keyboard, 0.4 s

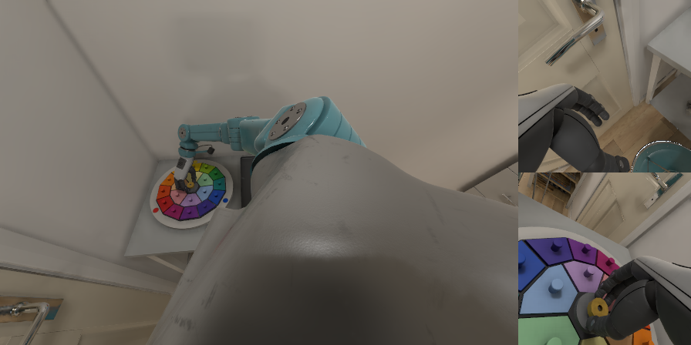R -297 617 422, 0 100 0, -47 0 -88, 26, tips 15 27 125, 24 67 126, 6 67 125. L -296 501 -98, 44 88 18, 90 -44 -5, 60, tips 15 -9 124, 21 -84 125, 4 -84 125. Base. Head -73 52. Camera 673, 0 78 62, 100 0 0

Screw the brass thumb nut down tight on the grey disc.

R> d1 e34 x19 thumb 1 9 -2 index -1 -7 -2 middle 0 -5 -2
